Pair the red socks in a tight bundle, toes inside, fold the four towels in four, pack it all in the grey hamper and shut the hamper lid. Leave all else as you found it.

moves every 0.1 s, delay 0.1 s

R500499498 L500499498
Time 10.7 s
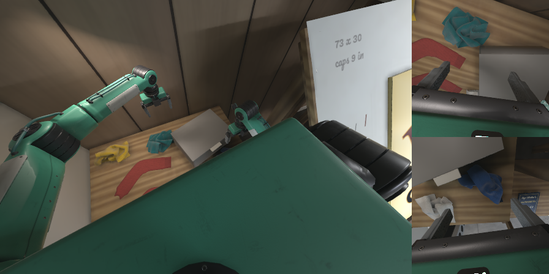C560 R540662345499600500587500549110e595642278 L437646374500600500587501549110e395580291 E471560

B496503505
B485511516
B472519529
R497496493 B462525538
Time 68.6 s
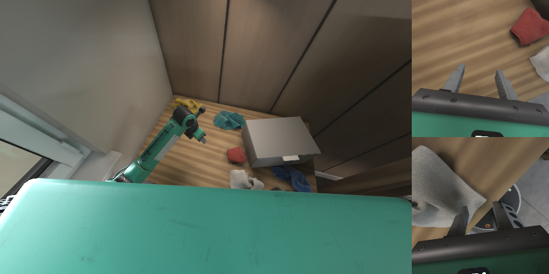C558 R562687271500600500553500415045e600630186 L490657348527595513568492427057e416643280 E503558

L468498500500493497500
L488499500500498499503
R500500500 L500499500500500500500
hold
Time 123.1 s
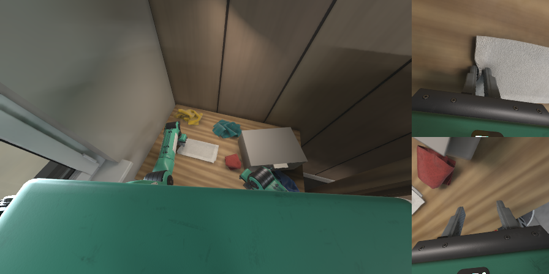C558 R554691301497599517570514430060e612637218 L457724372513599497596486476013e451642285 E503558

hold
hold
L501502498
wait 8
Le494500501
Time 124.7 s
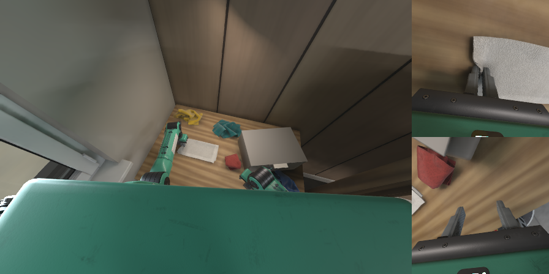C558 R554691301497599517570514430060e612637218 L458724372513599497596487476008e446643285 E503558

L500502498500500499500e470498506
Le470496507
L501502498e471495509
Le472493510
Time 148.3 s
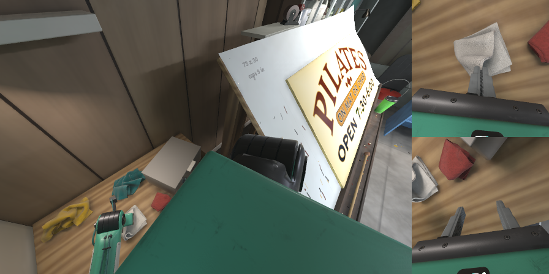C546 R460692305466594506582526551060e569639324 L394699282472595516591521535002e439652185 E437546

E425487
hold
hold
hold
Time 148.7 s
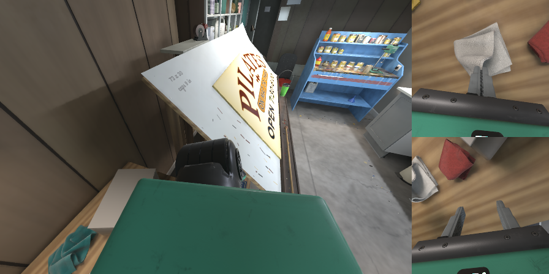C542 R436693284467594493557526578060e529640342 L383700237468595504571521567002e461653165 E415542

hold
hold
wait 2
Re503503494
Re512507481
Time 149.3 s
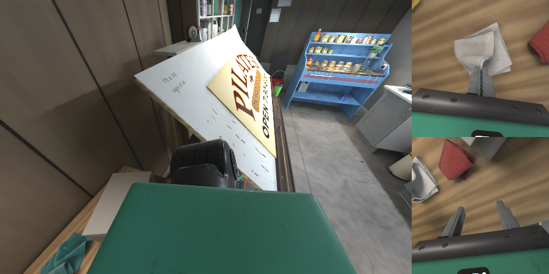C542 R435693282467594493555526579060e527640343 L383700235468595503570521568002e463653164 E414542

Re520509469
R501499498e522509463
Re521509460
Re519508458
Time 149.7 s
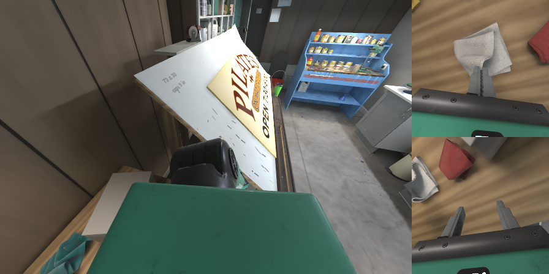C542 R435693282467594492555526579060e534643333 L383700235468595503570521568002e463653164 E414542

Re517507458
Re511504470
hold
R501499500
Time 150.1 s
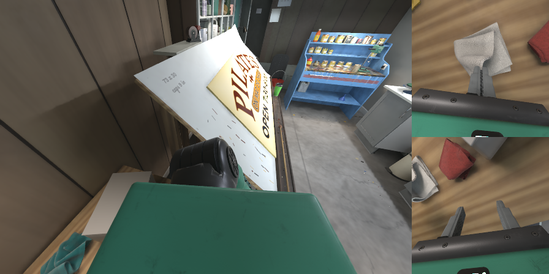C542 R435693282467594492555526579060e541645317 L383700235468595503570521568002e463653164 E414542

hold
hold
hold
E509501
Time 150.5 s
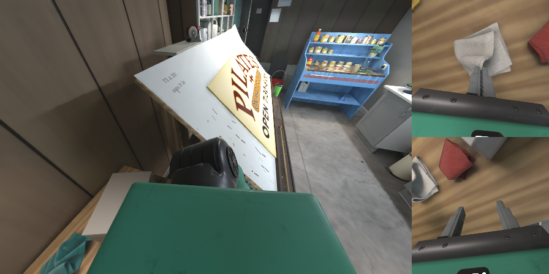C542 R435693282467594493555526579060e541645317 L383700235468595503570521568002e463653164 E414542

E529505
E559510
E591516
E621522
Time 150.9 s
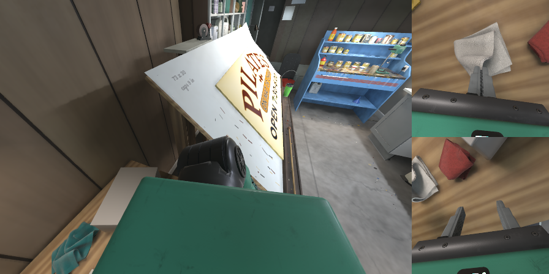C543 R440693288466594496562526574060e549645313 L384699246469595506576521562002e457653168 E419543

E644526
E660529
E667530
E664529
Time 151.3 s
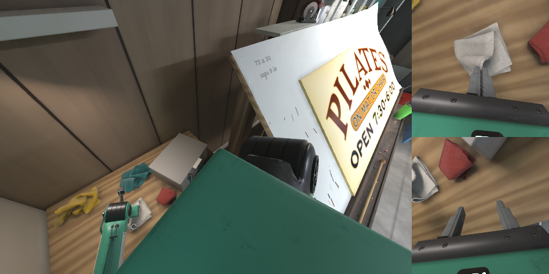C548 R478691313469594514592526530060e584643277 L408698306477595522597521513002e430651202 E451549

E652527
E632524
E605519
E572513
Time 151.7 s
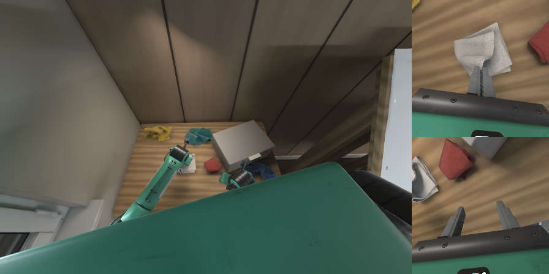C555 R532689311484594530591526468060e593641218 L472696349495595531585521451002e425649253 E489555

hold
hold
hold
hold
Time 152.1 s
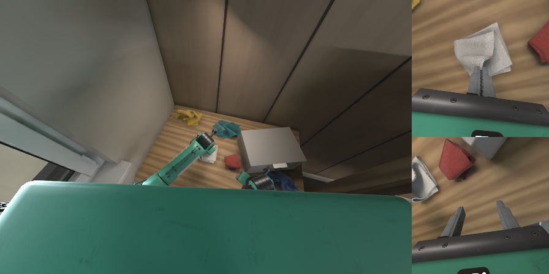C557 R550688302492594533581526447060e587641197 L501695353502595532570521432002e432648271 E503558

hold
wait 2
R496494501504497500500 L496486501501496494500
R493489503507494500500 L492472503502492488500
R492487504509493500500 L490465504503490486500
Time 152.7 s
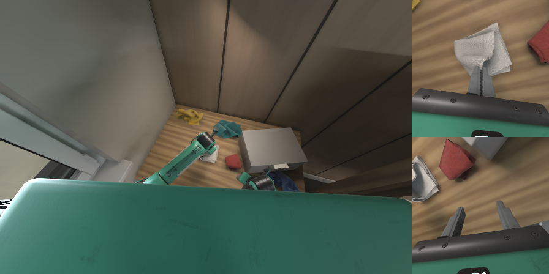C558 R549688302491593535581527448060e587640196 L501693353505595532571519433002e432648271 E503558

R492487504509493500500 L491465504503489486500
R493488505510493500500 L492466505502489485500
R493489506510493500500 L492466506502490485500
R493490506509493500500 L492467506502490486500
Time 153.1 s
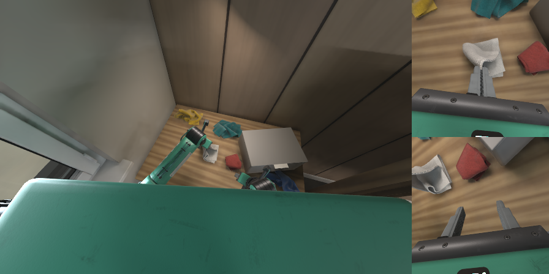C558 R547682304488588546586533460060e591638194 L497679355519591537583505445002e428650266 E503558

R492491506510492500500 L493466506502490486500
R492492506511492499500 L493466506501491485500
R493493505513491498500 L493466506499492484500
R493494506514491497500 L493466507498493484500
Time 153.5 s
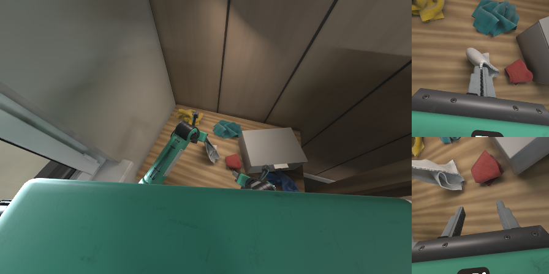C558 R543679307482581556590537475060e594637193 L494666358531585543590489457002e428650262 E503558

R493495506514490497500 L493466508497493484500
R493495507514490497500 L493466508497493484500
R493495507514490497500 L494467509497493483500
R493495507514491498500 L495466508497494483500
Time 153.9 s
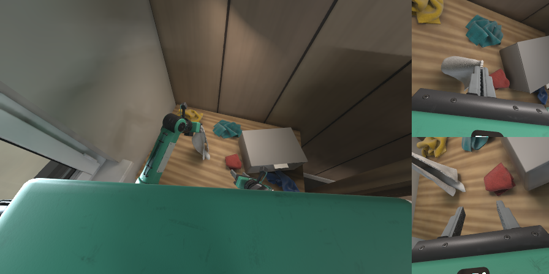C558 R541677310477569568593536495060e599634192 L491652362546577544588467467002e430650263 E503558

R493495507514491498500 L496466508497494484500
R494495507514491497500 L497467507497494485500
R494494507514491496500 L499467507497494485500
R494494507515493496500 L501467507495495486500
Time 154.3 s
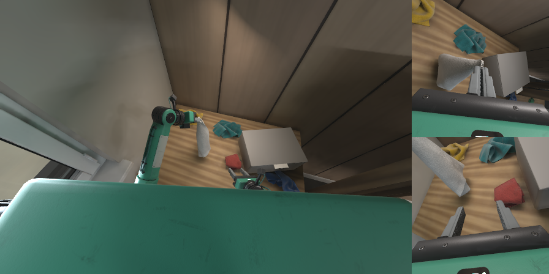C558 R538675314470556577594531514060e602633192 L490638366558567546581446477002e434650266 E503558

R493493508516494495500 L501467507494496487500
R493494507516495495500 L501467507494497488500
R494493507515495495500 L500467507494497488500e518494518
R494493507515495495500 L501467507494497487500
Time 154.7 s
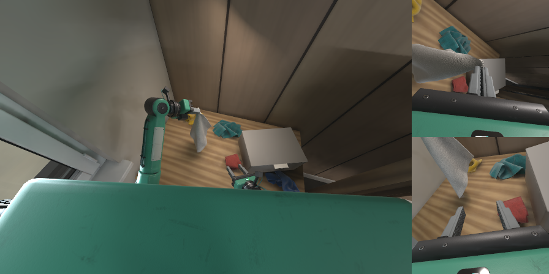C558 R536673317465540585594520529060e599633191 L490625369567559545570430487002e439648272 E503558

R494493507516494495500 L502467507494496488500
R494493506516494494500 L502468507494496488500
R495493506514495495500 L501469506495497489500
R496496503509497497500 L500480503497498492500
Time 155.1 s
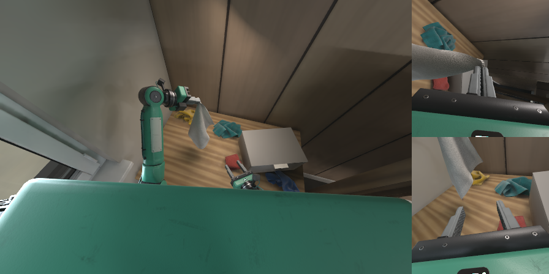C558 R533670320461524589592505539060e593635189 L491612372574551544558418497002e446645280 E503558

R498498501
hold
L500499498500500500500
L500499499
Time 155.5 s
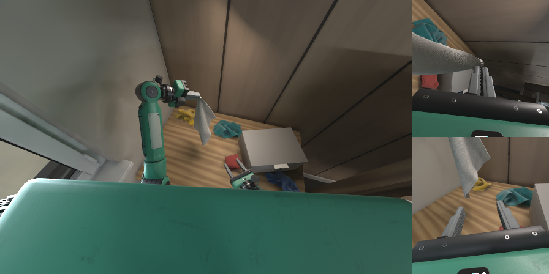C558 R533669322459517589591500542060e591636189 L491607374577547544552414500002e448644282 E503558

hold
R501499499 L500499499
L501499499
R501499499
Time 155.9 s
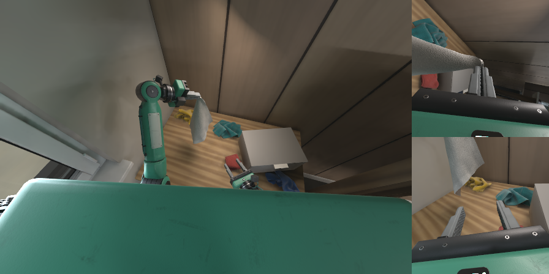C558 R533669322459518589591500542060e591636189 L491607374577547544552415500002e448644282 E503558

hold
hold
hold
hold
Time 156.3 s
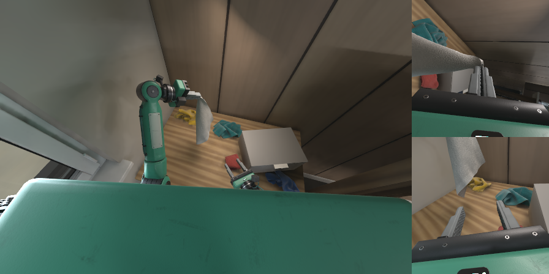C558 R533669322459518589591500542060e591636189 L492607374577547544552415500002e449644282 E503558

hold
hold
hold
hold
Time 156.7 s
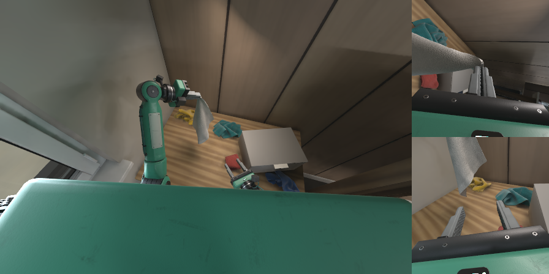C558 R533669322459518589591500542060e591636189 L492607374577547544552415500002e449644282 E503558

hold
hold
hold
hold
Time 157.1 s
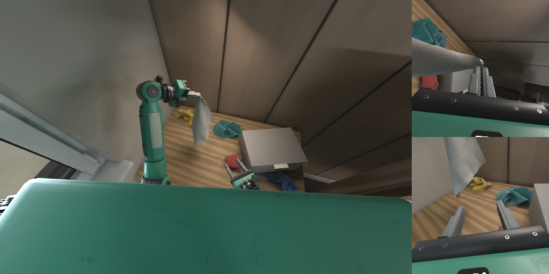C558 R533669322459518589591500542060e591636189 L492607374577547544552415500002e449644282 E503558

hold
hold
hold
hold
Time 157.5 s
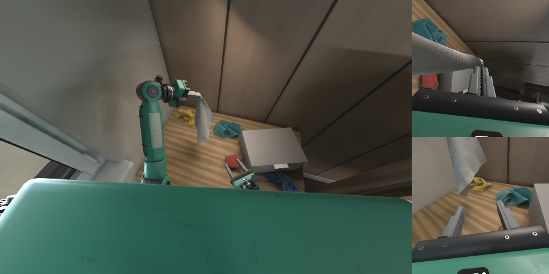C558 R533669322459518589591500542060e591636189 L492607374577547544552415500002e449644282 E503558

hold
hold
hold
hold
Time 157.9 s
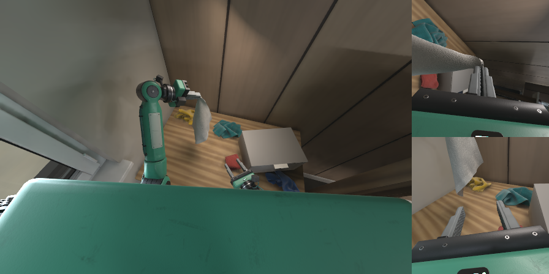C558 R533669322459518589591500542060e591636189 L492607374577547544552415500002e449644282 E503558

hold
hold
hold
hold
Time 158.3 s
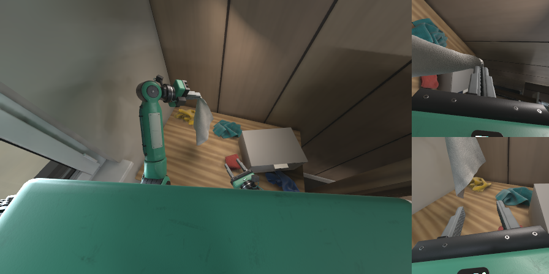C558 R533669322459518589591500542060e591636189 L492607374577547544552415500002e449644282 E503558

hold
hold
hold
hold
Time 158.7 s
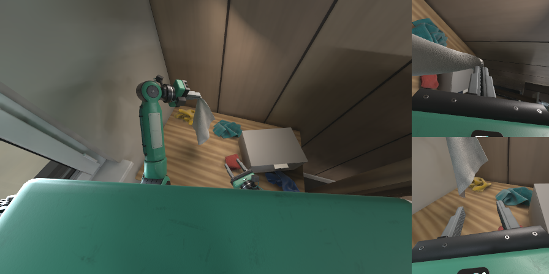C558 R533669322459518589591500542060e591636189 L492607374577547544552415500002e449644282 E503558

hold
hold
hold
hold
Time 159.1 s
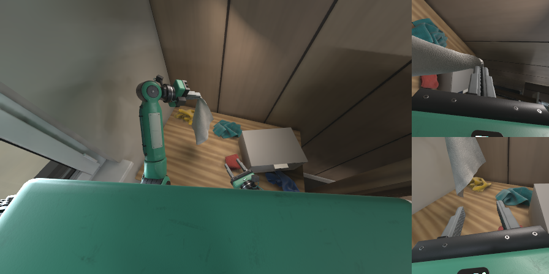C558 R533669322459518589591500542060e591636189 L492607374577547544552415500002e449644282 E503558

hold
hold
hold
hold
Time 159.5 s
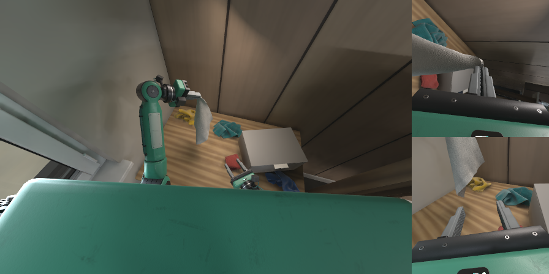C558 R533669322459518589591500542060e591636189 L492607374577547544552415500002e449644282 E503558

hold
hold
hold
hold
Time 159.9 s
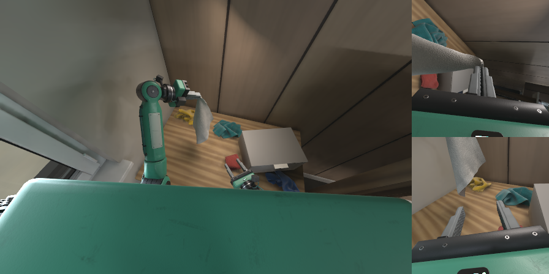C558 R533669322459518589591500542060e591636189 L492607374577547544552415500002e449644282 E503558

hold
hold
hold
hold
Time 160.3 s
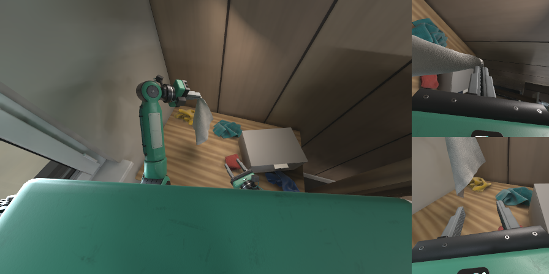C558 R533669322459518589591500542060e591636189 L492607374577547544552415500002e449644282 E503558

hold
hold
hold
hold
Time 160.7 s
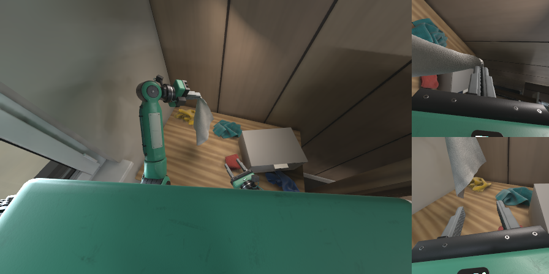C558 R533669322459518589591500542060e591636189 L492607374577547544552415500002e449644282 E503558

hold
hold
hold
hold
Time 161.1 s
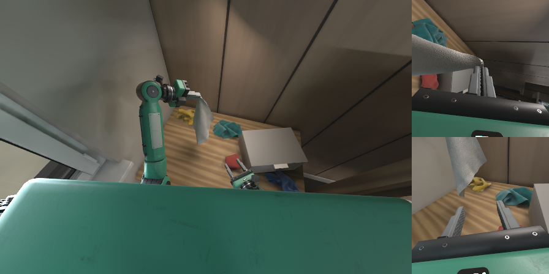C558 R533669322459518589591500542060e591636189 L492607374577547544552415500002e449644282 E503558

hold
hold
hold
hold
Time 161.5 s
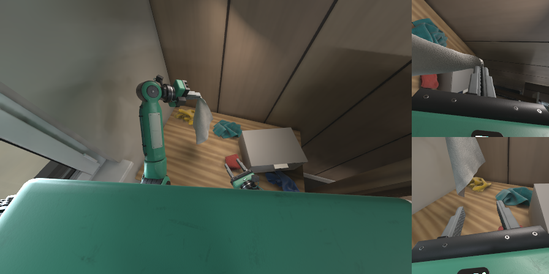C558 R533669322459518589591500542060e591636189 L492607374577547544552415500002e449644282 E503558

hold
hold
R491496505501499500500 L495499499500505500500
R483493512502498500500 L492498498500511500500
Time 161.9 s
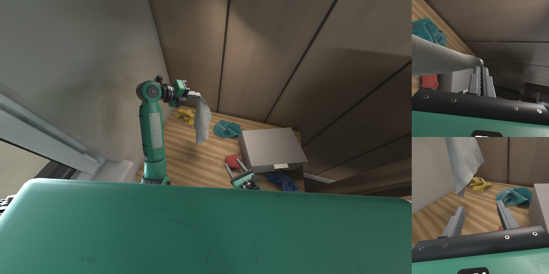C558 R533669322459518589591500542060e591636189 L492607374577547544552415500002e449644282 E503558

R479492516502497501500 L489499499500514500500
R479492516501497501500 L488500499500513500500
R481492516501497501500 L489499499500513499500
R483492515501497500500 L491498497500514500500e480493516
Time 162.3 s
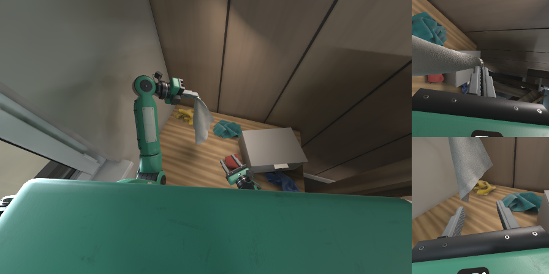C558 R526667327456515588589500545060e591640197 L488607374583547530552415491002e443642287 E503558

R485494514501497500500 L491498497500514500500e471491516
R486495515501497501500 L490499498500513500500e466490515
R487497515501497501500 L490499498500513499500e466489515
R488497515502497501500 L490499498500514500500e467488515
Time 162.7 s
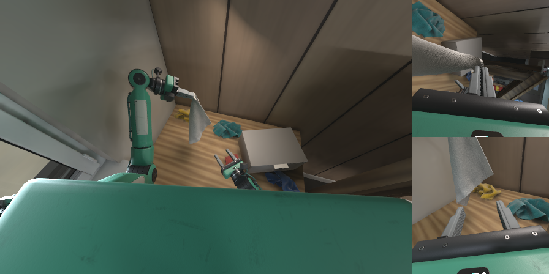C558 R519664334452514587587500548060e591643206 L484607373587547514549415482002e432638294 E503558

R490498515502494501500 L491499498501514500500e469485515
R491499515501492501497 L491499498501513500500e471484514
R493500516501490500500 L492499498500513500500e473483514
R493500516501489501496 L492498498500513500500e475482515
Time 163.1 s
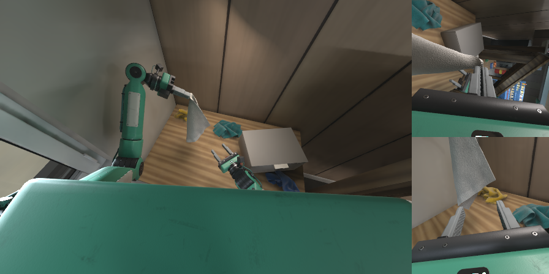C558 R515664341445511583584500555058e596645218 L481607373588547497544415472002e419633299 E503558

R494499516501489501500 L491499498500513500500e477481515
R494499515501489501500 L491499498500514500500e479480515
R495499515501490501500 L491499497500514500500e481479515
R497499516501490501496 L491498497500513500500e483479515
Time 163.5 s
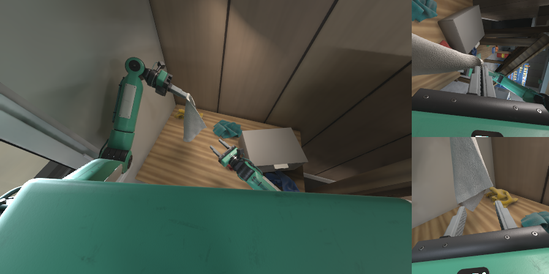C558 R511664348433509574574500567054e606643235 L477607372586547480538415465002e409625304 E503558

R498499516501489501500 L492499497500513500500e485479515
R499499516501490500500 L492499498501512500500e488480514
R499499510501493500500 L495499499501508500500e493486510
hold
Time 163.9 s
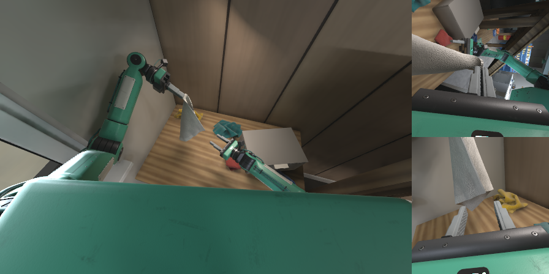C558 R510664355423507564564500577050e613638252 L474607372581547464531415458002e402617310 E503558

hold
R500498497
hold
hold
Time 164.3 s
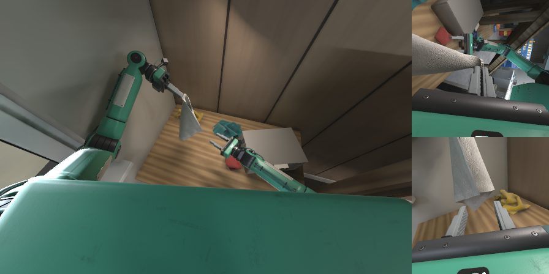C558 R510663356422507562562500579050e614637254 L473606371580547462530415457002e401615311 E503558

R500500500
L501500499
hold
hold
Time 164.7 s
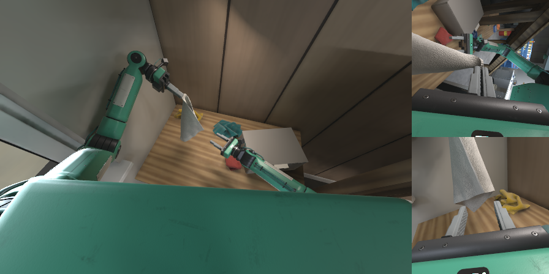C558 R510664356422507562562500579050e614637254 L473607372580547462530415457002e402615310 E503558

hold
hold
hold
hold
